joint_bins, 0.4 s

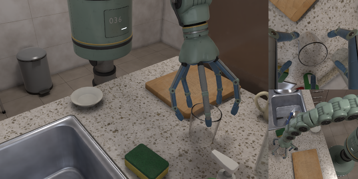R joints 25 24 -11 13 13 12 -2, 707 -107 97, 35 1 -94, 92 -18 35, 122, tips 0 -66 192, 64 -21 192, 40 55 192, -40 55 192, -64 -21 192. Torso joints 239. Camera 989 -566 500, -65 51 -56, 61 80 1

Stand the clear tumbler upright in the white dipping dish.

127 133 129 126 120 126 132 152 128 128 128 124 129 128 125 124 128 131 124 128 132 129 128 128
